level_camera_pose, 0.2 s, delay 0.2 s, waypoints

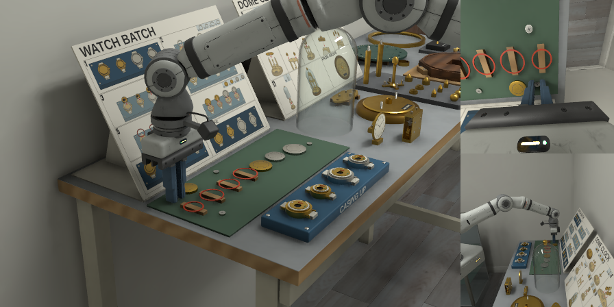R -102 548 1038, 1 100 0, -58 0 -81, 11. Camera 565, 0 41 91, 100 1 0
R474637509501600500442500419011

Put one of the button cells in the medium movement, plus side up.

R475634509501600499442500419007
